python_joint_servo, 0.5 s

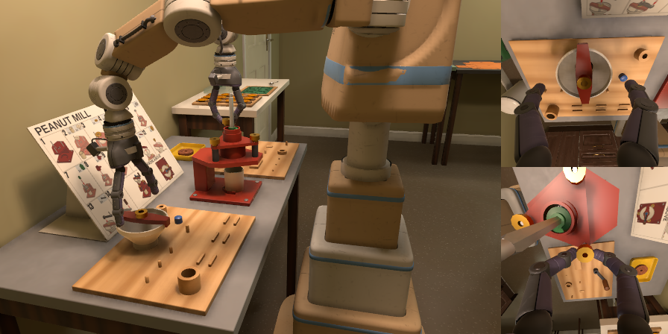R joints 110 -7 -117 83 -63 22 -170, 391 -42 206, 1 0 -100, 99 -16 1, 20, tips 0 -18 146, 0 19 146. L joints 94 17 -131 50 -64 31 -144, 480 325 112, -11 0 -99, -1 -100 0, 126, tips 0 72 146, 0 -72 147. Torso joints 524. Base. Camera 64 969 478, 23 -90 -37, -97 -24 -2
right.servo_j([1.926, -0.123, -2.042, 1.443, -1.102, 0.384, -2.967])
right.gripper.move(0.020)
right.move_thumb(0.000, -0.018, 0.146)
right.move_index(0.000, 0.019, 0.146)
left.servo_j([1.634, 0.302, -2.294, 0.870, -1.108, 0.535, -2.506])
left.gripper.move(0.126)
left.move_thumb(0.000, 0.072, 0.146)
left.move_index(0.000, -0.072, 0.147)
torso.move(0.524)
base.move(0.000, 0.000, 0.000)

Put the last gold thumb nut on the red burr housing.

right.servo_j([1.926, -0.117, -2.042, 1.448, -1.101, 0.381, -2.968])
right.gripper.move(0.006)
right.move_thumb(0.000, -0.004, 0.141)
right.move_index(0.000, -0.002, 0.138)
left.servo_j([1.633, 0.301, -2.294, 0.869, -1.108, 0.536, -2.507])
